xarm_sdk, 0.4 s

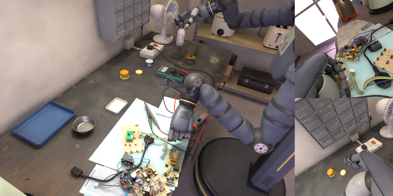R 554 -19 1066, 43 70 -57, 75 -63 -20, 96, tips 15 -12 123, 21 106 124, 4 106 125, -13 107 122, -28 104 102. L 383 420 813, 12 18 -98, 23 -96 -15, 0, tips 18 -37 106, 19 -52 108, 7 -45 64, -10 -42 57, -21 -41 52. Camera 269 852 1383, 34 -68 -65, -88 -48 4
right.set_servo_cartesian([553.5, -19.2, 1066.2, -160.4, -52.4, 34.2])
right.set_gripper_position(850)
right.move_thumb(14.9, -12.0, 123.1)
right.move_index(21.1, 105.6, 124.2)
right.move_middle(3.9, 106.3, 125.3)
right.move_ring(-12.6, 106.7, 121.6)
right.move_little(-28.2, 104.3, 102.2)
left.set_servo_cartesian([382.7, 420.5, 813.2, -171.4, -8.9, 12.1])
left.set_gripper_position(0)
left.move_thumb(17.9, -37.2, 106.3)
left.move_index(19.0, -52.4, 107.8)
left.move_middle(6.5, -44.8, 64.2)
left.move_ring(-10.0, -42.4, 57.2)
left.move_little(-21.5, -41.0, 52.4)

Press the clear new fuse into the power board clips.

right.set_servo_cartesian([553.8, -19.5, 1066.1, -160.4, -52.4, 34.1])
left.set_servo_cartesian([354.3, 429.1, 779.5, -171.3, -4.1, 14.1])
left.move_thumb(17.7, -41.1, 104.1)
left.move_index(19.5, -48.7, 105.3)
left.move_ring(-10.1, -42.7, 57.0)
left.move_little(-21.1, -41.0, 52.4)
